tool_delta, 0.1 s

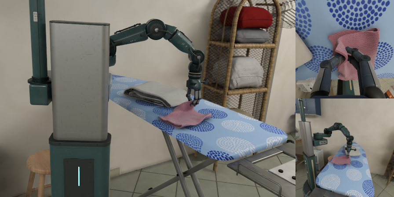R 240 426 1381, 2 100 -3, 60 -3 -80, 0, tips 0 -4 122, 10 7 124, -10 2 122. Camera 1385, 2 29 96, 100 -6 0

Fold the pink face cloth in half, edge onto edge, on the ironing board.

R506512498503500500500t500531476i500474484m500477485
